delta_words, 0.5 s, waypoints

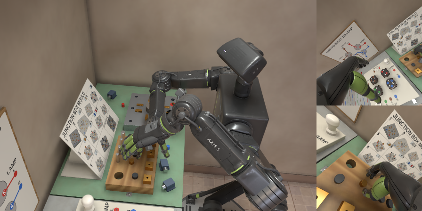R -88 1084 951, 0 100 1, -100 0 9, 37, tips 15 21 124, 23 73 126, 6 73 125, -10 40 66, -22 39 60. L -13 702 633, 0 100 0, 100 0 -10, 96, tips 15 12 123, 21 -106 124, 4 -106 125, -13 -107 122, -28 -104 102. Base. Camera 1173, 2 63 77, 100 -3 0

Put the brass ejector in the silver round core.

R left 2 down 24 tipnear 1 open 1t500500500i500500500m500500500r500500500l500500500 B500500500
